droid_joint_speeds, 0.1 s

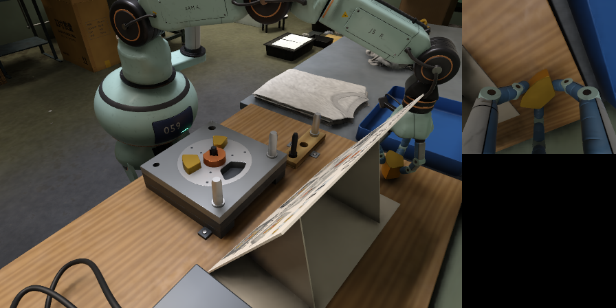R joints -22 64 42 -3 67 -12, 621 267 46, 0 1 -100, 82 58 0, 44, tips 0 -27 146, 27 16 146, -28 16 146. Torso joints 271. Base. Camera 775 -408 533, -58 52 -62, 68 73 -3

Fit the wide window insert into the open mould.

[-0.12, -0.72, 1.03, -0.02, -0.31, 0.60, 0.80, 0.000, 0.000, 0.000, 0.000, 0.000, 0.000, 0.000, 0.000, 0.000, 0.000, 0.000, 0.000, 0.00]
